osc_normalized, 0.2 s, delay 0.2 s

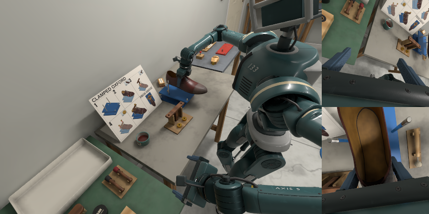R 437 -267 988, 17 -6 -98, -37 -93 0, 68. L 332 412 1077, 56 -48 -68, -29 -88 38, 110. Base. Camera 296 684 1634, 23 -71 -66, -97 -23 -9

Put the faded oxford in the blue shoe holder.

[0.003, 0.000, -0.100, 0.000, 0.000, 0.000, -0.07, 0.000, 0.000, 0.000, 0.000, 0.000, 0.000, -1.00, 0.000, 0.000, 0.000]
